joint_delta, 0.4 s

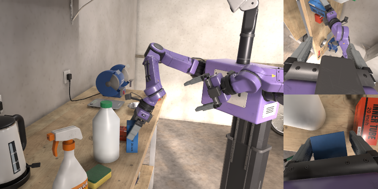R joints 114 24 56 95 57 81 78, 592 -139 88, 41 -23 -88, -50 -87 0, 94. L joints 140 68 52 125 -26 -38 68, 463 91 297, 29 -84 -46, 29 -38 88, 94. Torso joints 789. Camera 1122 706 547, -55 -79 -28, -83 56 4

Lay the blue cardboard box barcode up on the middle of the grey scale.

R549510514535521538485500 L496497502499501500493500
